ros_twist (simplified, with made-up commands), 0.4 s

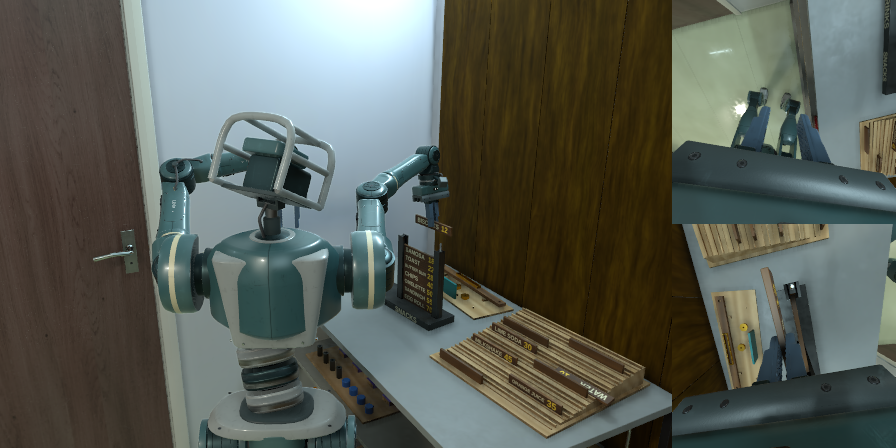R 541 -453 321, -15 -9 -98, -52 85 0, 7. L 416 -11 369, 0 0 -100, 0 -100 0, 36. Base. Camera -1221 -121 918, 95 -2 -32, -2 -100 -1

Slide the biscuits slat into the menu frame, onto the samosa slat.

right_twist: {linear: {x: 0.038, y: 0.040, z: -0.074}, angular: {x: -0.01, y: -0.01, z: 0.00}}
right_gripper: {position: 0.000}
left_twist: {linear: {x: 0.000, y: 0.000, z: 0.000}, angular: {x: 0.00, y: 0.00, z: 0.00}}
left_gripper: {position: 0.036}
cmd_vel: {linear: {x: 0.000, y: 0.000}, angular: {z: 0.000}}
